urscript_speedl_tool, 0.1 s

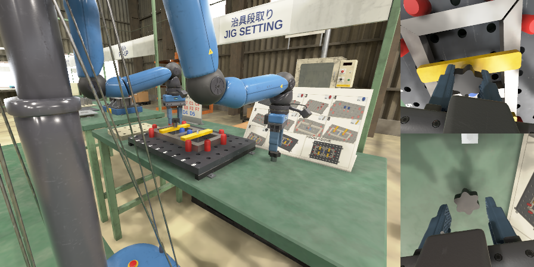R 280 243 660, 1 100 0, 56 0 83, 54. L -120 197 870, 0 100 0, 90 0 43, 37. Base. Camera 306, 0 29 96, 100 0 0

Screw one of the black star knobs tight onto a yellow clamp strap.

speedl(in_tool([0.000, 0.000, 0.000, 0.00, 0.00, 0.00]), a=5) # right
rq_move(109) # right
speedl(in_tool([0.000, 0.000, 0.000, 0.00, 0.00, 1.93]), a=5) # left
rq_move(255) # left
set_base([0.000, 0.000, 0.00])
